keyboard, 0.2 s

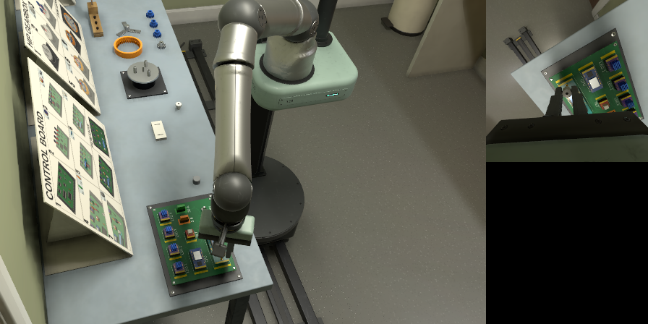R 71 1027 611, 0 100 0, -99 0 10, 16. Base. Camera 1087, 9 76 65, 99 -11 0

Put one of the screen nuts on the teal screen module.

> x16
